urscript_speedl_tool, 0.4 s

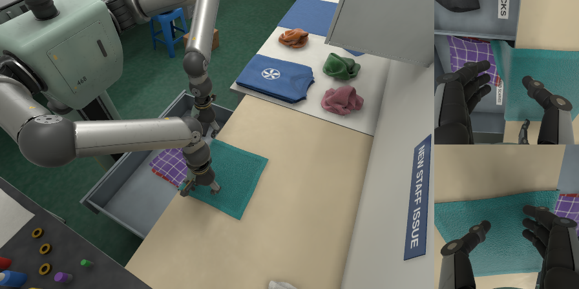R -80 761 363, 0 100 3, -87 -1 50, 51, tips 0 -35 145, 23 34 146, 0 34 146, -23 34 146. L -79 728 593, -2 100 -2, 87 1 -49, 52, tips 0 35 145, 23 -34 146, 0 -34 146, -23 -33 147. Base. Camera 1592, -4 81 59, 100 4 0

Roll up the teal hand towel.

speedl(in_tool([-0.002, -0.041, -0.005, 0.00, 0.00, 0.00]), a=5) # right
rq_move(150) # right
set_thumb([0.000, 0.000, 0.000]) # right
set_index([0.000, 0.000, 0.000]) # right
set_middle([0.000, 0.000, 0.000]) # right
set_ring([0.000, 0.000, 0.000]) # right
speedl(in_tool([0.005, 0.075, 0.004, 0.00, 0.00, 0.00]), a=5) # left
rq_move(150) # left
set_thumb([0.000, 0.000, 0.000]) # left
set_index([0.000, 0.000, 0.000]) # left
set_middle([0.000, 0.000, 0.000]) # left
set_ring([0.000, 0.000, 0.000]) # left
set_base([0.000, 0.000, 0.000])
